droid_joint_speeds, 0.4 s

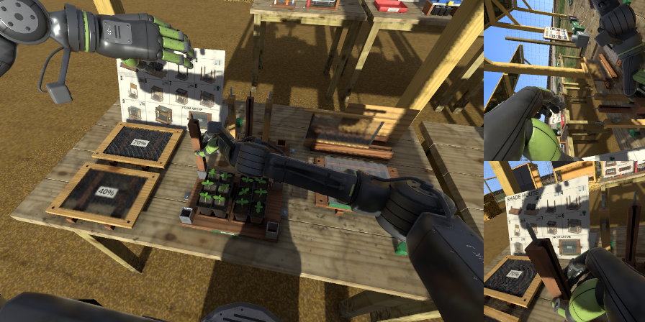R joints 64 7 -86 87 19 -41 117, 504 217 148, 0 79 -62, 100 3 4, 17, tips 16 29 124, 22 62 125, 4 61 125, -13 57 122, -28 58 110. L joints 74 72 -51 108 108 -51 -66, 520 259 379, 72 -11 -69, -6 97 -22, 80, tips 15 1 124, 21 -94 125, 4 -95 125, -13 -94 122, -28 -95 107. Torso joints 463. Base. Head 11 50. Camera 99 18 608, 63 12 -77, 19 -98 0

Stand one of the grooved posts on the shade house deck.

[-0.09, -0.02, -0.06, -0.10, -0.14, 0.11, 0.07, 0.98, 0.000, 0.000, 0.000, 0.000, 0.000, 0.000, 0.000, 0.000, 0.000, 0.000, 0.000, 0.000, 0.000, 0.000, 0.000, 0.01, 0.00, 0.00, 0.00, 0.00, -0.01, 0.01, 0.17, 0.000, 0.000, 0.000, 0.000, 0.000, 0.000, 0.000, 0.000, 0.000, 0.000, 0.000, 0.000, 0.000, 0.000, 0.000, -0.004, 0.000, 0.000, 0.000, 0.00, 0.00]
